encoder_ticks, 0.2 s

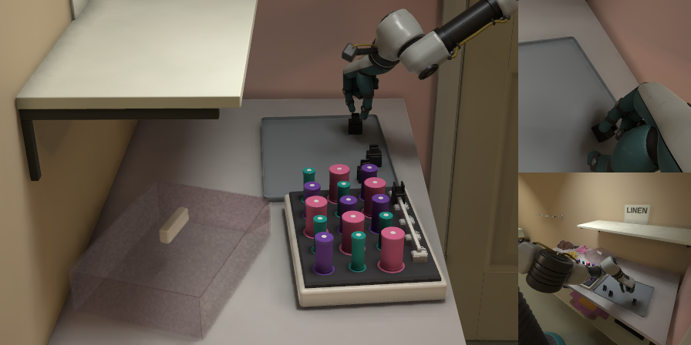R joints -25 61 75 24 -55 98, 236 -723 84, 1 0 -100, 2 -100 0, 14, tips 15 27 125, 15 68 126, 6 43 74, -10 40 66, -22 39 59. Torso joints 435. Base. Camera 1167 652 826, -40 -79 -47, -89 46 -3
1766,2747,2901,2324,1418,3168,14,15,27,125,15,68,126,6,43,74,-10,40,66,-22,39,59,435,0,0,2048

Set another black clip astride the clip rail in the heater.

1866,2707,2777,2322,1397,3131,14,15,26,124,15,68,125,6,44,74,-10,41,65,-21,39,59,435,0,0,2048
